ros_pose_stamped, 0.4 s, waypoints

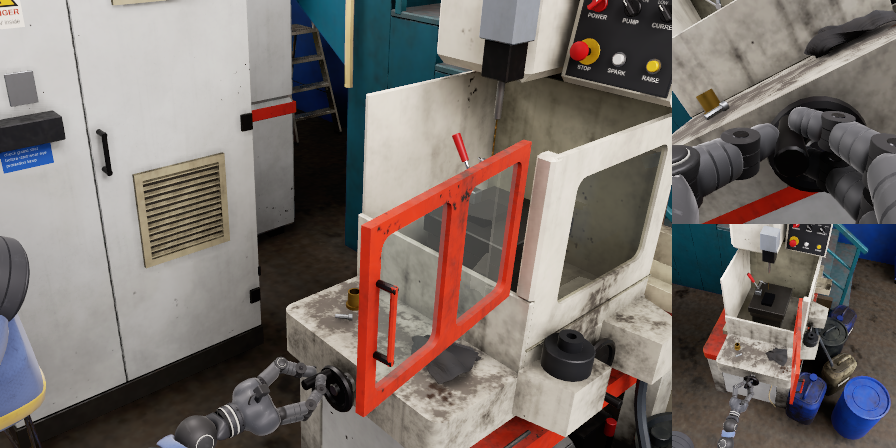R 600 -374 856, 100 -8 0, -7 -86 -51, 5, tips 0 -14 174, 15 12 177, -15 15 177. Camera -129 -1199 1756, 62 65 -45, 73 -69 1
pose: {position: {x: 0.5995, y: -0.3741, z: 0.8559}, orientation: {x: -0.673, y: 0.213, z: -0.690, w: 0.159}}
gripper: {position: 0.0052}
thumb: {thumb_x: 0.0000, thumb_y: -0.0142, thumb_z: 0.1744}
index: {index_x: 0.0152, index_y: 0.0123, index_z: 0.1766}
middle: {middle_x: -0.0152, middle_y: 0.0147, middle_z: 0.1767}

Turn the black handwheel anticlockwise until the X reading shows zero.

pose: {position: {x: 0.6023, y: -0.3511, z: 0.8321}, orientation: {x: -0.705, y: -0.036, z: -0.702, w: -0.094}}
gripper: {position: 0.0000}
thumb: {thumb_x: 0.0000, thumb_y: 0.0014, thumb_z: 0.1674}
index: {index_x: 0.0152, index_y: 0.0009, index_z: 0.1722}
middle: {middle_x: -0.0152, middle_y: 0.0007, middle_z: 0.1715}
